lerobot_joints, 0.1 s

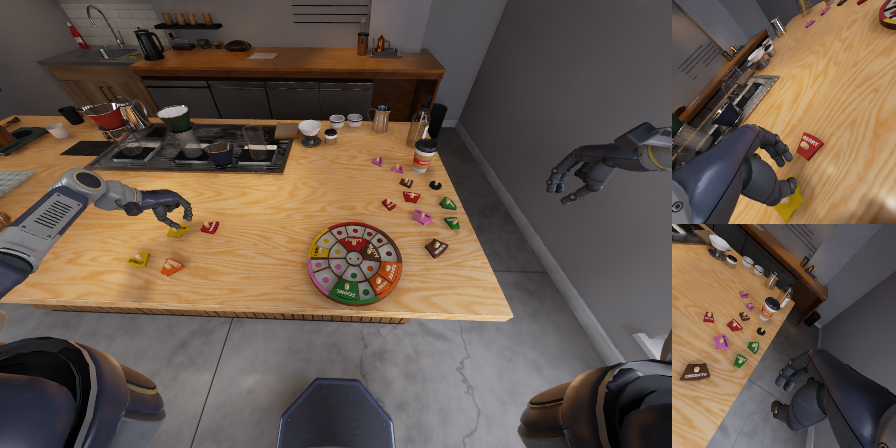R joints 70 75 -40 86 65 -99 -2, 484 -462 1222, 0 0 -100, 100 0 0, 20, tips 15 29 124, 24 64 125, 6 64 125, -10 40 66, -21 39 60. L joints 70 81 -91 53 112 -58 -52, 554 497 1017, 0 0 -100, -90 44 0, 21, tips 15 -29 125, 24 -65 125, 7 -65 125, -10 -40 66, -22 -39 59. Torso joints 680. Base. Camera 111 3 1538, 65 2 -76, 3 -100 0
{"right_j1.pos": 70.3, "right_j2.pos": 75.0, "right_j3.pos": -40.0, "right_j4.pos": 85.5, "right_j5.pos": 65.1, "right_j6.pos": -98.8, "right_j7.pos": -2.3, "right_grip.pos": 21, "right_thumb_x.pos": 15.0, "right_thumb_y.pos": 29.1, "right_thumb_z.pos": 124.0, "right_index_x.pos": 23.6, "right_index_y.pos": 64.3, "right_index_z.pos": 125.3, "right_middle_x.pos": 5.9, "right_middle_y.pos": 64.3, "right_middle_z.pos": 125.0, "right_ring_x.pos": -10.0, "right_ring_y.pos": 40.2, "right_ring_z.pos": 66.3, "right_little_x.pos": -21.5, "right_little_y.pos": 39.3, "right_little_z.pos": 59.7, "left_j1.pos": 69.8, "left_j2.pos": 81.2, "left_j3.pos": -90.9, "left_j4.pos": 52.9, "left_j5.pos": 112.2, "left_j6.pos": -58.2, "left_j7.pos": -52.0, "left_grip.pos": 22, "left_thumb_x.pos": 14.9, "left_thumb_y.pos": -28.7, "left_thumb_z.pos": 124.8, "left_index_x.pos": 23.9, "left_index_y.pos": -64.6, "left_index_z.pos": 125.2, "left_middle_x.pos": 6.5, "left_middle_y.pos": -64.8, "left_middle_z.pos": 125.3, "left_ring_x.pos": -9.7, "left_ring_y.pos": -40.4, "left_ring_z.pos": 65.7, "left_little_x.pos": -21.6, "left_little_y.pos": -38.8, "left_little_z.pos": 59.3, "t1.pos": 680.0, "forward.pos": 0.0, "left.pos": 0.0, "turn_left.pos": 0.0}

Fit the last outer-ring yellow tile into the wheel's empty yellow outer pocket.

{"right_j1.pos": 70.3, "right_j2.pos": 75.0, "right_j3.pos": -40.0, "right_j4.pos": 85.5, "right_j5.pos": 65.1, "right_j6.pos": -98.9, "right_j7.pos": -2.4, "right_grip.pos": 21, "right_thumb_x.pos": 15.1, "right_thumb_y.pos": 29.0, "right_thumb_z.pos": 124.0, "right_index_x.pos": 23.6, "right_index_y.pos": 64.2, "right_index_z.pos": 125.0, "right_middle_x.pos": 5.9, "right_middle_y.pos": 64.4, "right_middle_z.pos": 125.0, "right_ring_x.pos": -10.1, "right_ring_y.pos": 40.9, "right_ring_z.pos": 66.0, "right_little_x.pos": -21.3, "right_little_y.pos": 39.3, "right_little_z.pos": 59.8, "left_j1.pos": 65.7, "left_j2.pos": 80.3, "left_j3.pos": -88.5, "left_j4.pos": 39.4, "left_j5.pos": 114.9, "left_j6.pos": -62.4, "left_j7.pos": -61.3, "left_grip.pos": 22, "left_thumb_x.pos": 14.9, "left_thumb_y.pos": -28.2, "left_thumb_z.pos": 124.7, "left_index_x.pos": 23.9, "left_index_y.pos": -64.7, "left_index_z.pos": 125.2, "left_middle_x.pos": 6.5, "left_middle_y.pos": -64.8, "left_middle_z.pos": 125.3, "left_ring_x.pos": -9.7, "left_ring_y.pos": -40.5, "left_ring_z.pos": 65.8, "left_little_x.pos": -21.4, "left_little_y.pos": -38.8, "left_little_z.pos": 59.4, "t1.pos": 679.8, "forward.pos": -0.1, "left.pos": -0.1, "turn_left.pos": 0.0}
